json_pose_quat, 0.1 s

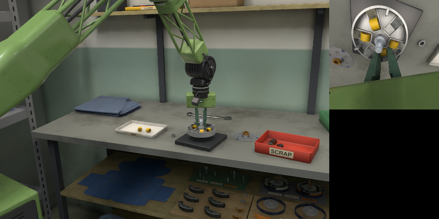R 919 -89 48, -1 0 -100, -53 85 0, 18. Base. Camera -145 -722 511, 76 58 -30, 60 -80 -4
{"arm": {"position": [0.919, -0.089, 0.048], "rotation": [0.003, 0.275, -0.961, 0.000], "gripper": 0.018}, "base": [0.000, 0.000, 0.000]}

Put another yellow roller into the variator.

{"arm": {"position": [0.919, -0.089, 0.053], "rotation": [0.003, 0.275, -0.961, -0.001], "gripper": 0.028}}
